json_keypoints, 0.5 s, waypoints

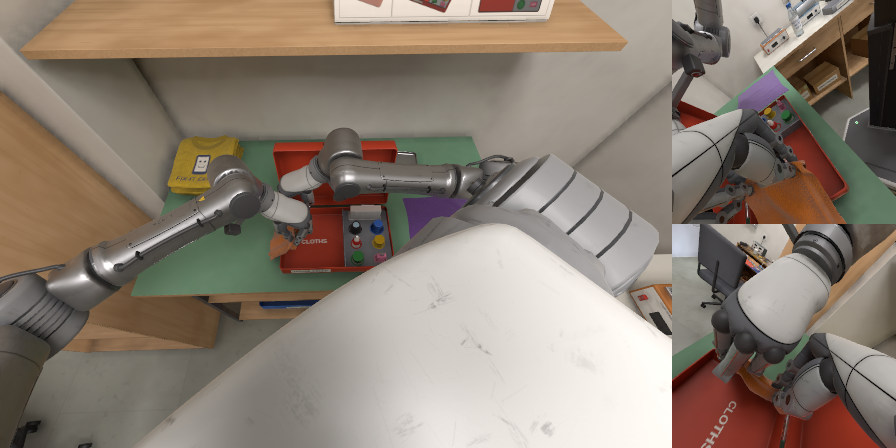R 474 -212 120, 5 7 -100, 62 78 8, 0, tips 16 37 134, 25 50 134, 5 50 134, -11 46 60. L 408 -159 119, 5 6 -100, 62 78 8, 0, tips 17 -42 135, 27 -55 136, 7 -57 136, -11 -46 60. Base. Head -40 60. Camera 107 -46 711, 39 -32 -86, -64 -77 0
{"right": {"points": [468.8, -219.7, 239.2, 468.2, -219.7, 118.8, 480.6, -204.1, 120.4], "thumb": [16.3, 36.5, 133.8], "index": [25.1, 50.3, 134.3], "middle": [5.3, 50.2, 134.4], "ring": [-10.7, 46.1, 60.4]}, "left": {"points": [402.2, -167.2, 238.8, 413.8, -151.7, 120.0, 401.4, -167.3, 118.4], "thumb": [17.0, -41.6, 135.1], "index": [27.4, -54.7, 135.9], "middle": [7.2, -56.6, 136.0], "ring": [-10.8, -46.2, 60.2]}, "base": [0.0, 0.0, 0.000], "head": [-0.695, 1.040]}

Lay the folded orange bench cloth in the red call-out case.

{"right": {"points": [430.4, -270.6, 196.3, 433.7, -265.8, 76.0, 446.0, -250.2, 78.6], "thumb": [18.2, 53.0, 128.5], "index": [22.4, 42.4, 130.8], "middle": [5.4, 43.6, 130.6], "ring": [-10.7, 45.7, 60.5]}, "left": {"points": [362.3, -216.3, 195.7, 377.9, -196.5, 77.9, 365.6, -212.1, 75.4], "thumb": [19.0, -61.4, 128.0], "index": [23.4, -44.2, 131.8], "middle": [6.0, -46.7, 130.8], "ring": [-10.7, -45.6, 60.3]}}
